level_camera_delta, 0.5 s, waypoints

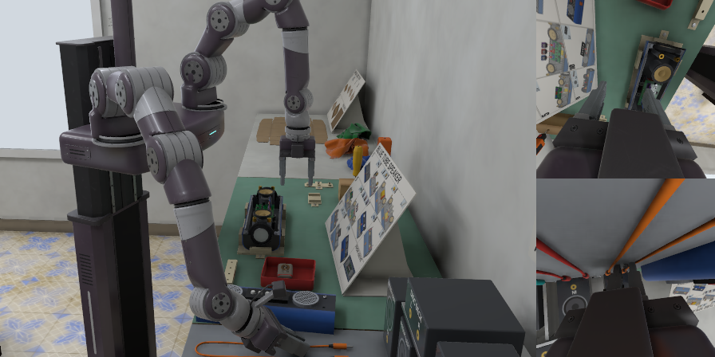R 69 679 931, 74 61 27, -34 0 94, 14. L 84 509 1442, 0 100 0, -100 0 5, 66. Base. Camera 697, 0 33 94, 100 -1 0

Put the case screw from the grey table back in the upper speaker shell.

R505500502500500500500 L500500500500500500500 B500500500
